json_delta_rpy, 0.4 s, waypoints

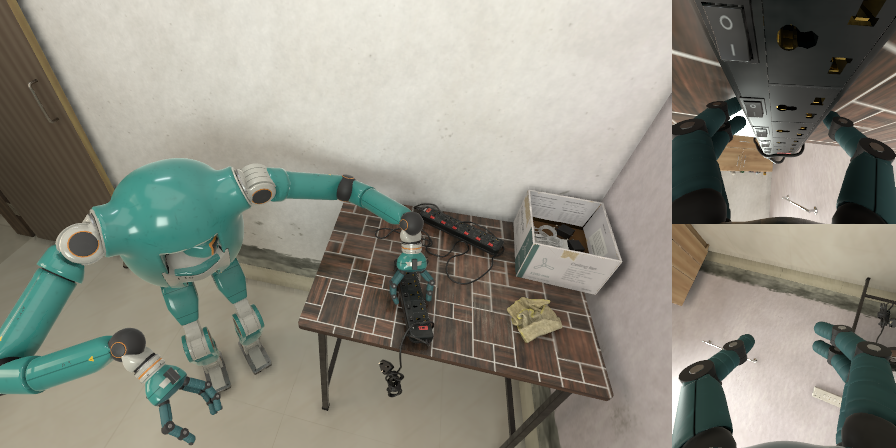R 578 -113 106, 77 36 -52, -59 72 -38, 66, tips 0 -42 146, 12 41 147, -12 41 147. L 515 541 24, 50 -24 -83, 46 89 2, 87, tips 0 52 146, 12 -51 147, -12 -51 146. Camera 977 -9 972, -63 37 -68, 51 86 0

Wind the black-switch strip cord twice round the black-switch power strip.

{"right": {"thumb": {"thumb_x": 0.0, "thumb_y": 0.4, "thumb_z": 0.4}, "index": {"index_x": 0.0, "index_y": 0.4, "index_z": 0.0}, "middle": {"middle_x": 0.0, "middle_y": 0.7, "middle_z": -0.2}}, "left": {"position": {"x": -0.1, "y": 0.0, "z": 0.1}, "grip": 0.57, "thumb": {"thumb_x": 0.0, "thumb_y": -6.4, "thumb_z": 0.0}, "index": {"index_x": 0.0, "index_y": 7.9, "index_z": 0.0}, "middle": {"middle_x": 0.0, "middle_y": 9.9, "middle_z": 0.0}}}
